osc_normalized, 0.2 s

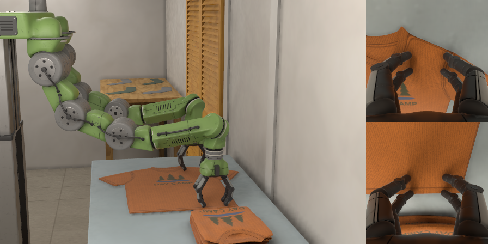R 605 -320 800, 0 0 -100, 100 0 0, 59, tips 18 -38 147, 18 37 147, -18 37 147, -18 -37 147. L 606 87 800, 0 0 -100, 100 0 0, 59, tips 18 38 146, 18 -37 147, -18 -37 147, -18 37 147. Base. Camera 249 -1952 1425, 15 97 -21, 99 -15 0

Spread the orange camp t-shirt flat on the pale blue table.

[0.000, 0.000, 0.000, 0.000, 0.000, 0.000, 0.06, 0.000, 0.000, 0.000, 0.000, 0.000, 0.000, 0.000, 0.000, 0.000, 0.000, 0.000, 0.000, -0.002, -0.001, -0.007, 0.000, 0.000, 0.000, 0.06, 0.000, 0.000, 0.000, 0.000, 0.000, 0.000, 0.000, 0.000, 0.000, 0.000, 0.000, 0.000, 0.000, 0.000, 0.000]
